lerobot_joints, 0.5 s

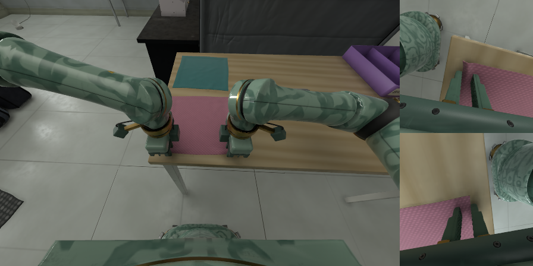R joints 89 32 -79 129 121 -124 48, 405 -95 14, 1 2 -100, -100 3 -1, 18. L joints 120 30 -111 128 114 -85 30, 408 98 13, 0 0 -100, 100 -2 0, 18. Torso joints 164. Base. Head 0 57. Camera 219 0 401, 54 0 -84, 0 -100 0
{"right_j1.pos": 88.8, "right_j2.pos": 32.3, "right_j3.pos": -78.9, "right_j4.pos": 128.6, "right_j5.pos": 120.7, "right_j6.pos": -123.6, "right_j7.pos": 48.4, "right_grip.pos": 16, "left_j1.pos": 120.4, "left_j2.pos": 29.8, "left_j3.pos": -111.3, "left_j4.pos": 127.8, "left_j5.pos": 114.2, "left_j6.pos": -84.7, "left_j7.pos": 29.6, "left_grip.pos": 16, "t1.pos": 164.0, "forward.pos": 0.0, "left.pos": 0.0, "turn_left.pos": 0.0, "pan.pos": -0.1, "tilt.pos": 57.2}

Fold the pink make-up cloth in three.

{"right_j1.pos": 88.6, "right_j2.pos": 32.2, "right_j3.pos": -78.6, "right_j4.pos": 127.7, "right_j5.pos": 120.6, "right_j6.pos": -123.6, "right_j7.pos": 47.4, "right_grip.pos": 10, "left_j1.pos": 120.1, "left_j2.pos": 29.9, "left_j3.pos": -111.4, "left_j4.pos": 127.1, "left_j5.pos": 113.8, "left_j6.pos": -84.8, "left_j7.pos": 28.9, "left_grip.pos": 10, "t1.pos": 163.4, "forward.pos": 0.0, "left.pos": 0.1, "turn_left.pos": 0.0, "pan.pos": -0.3, "tilt.pos": 57.2}
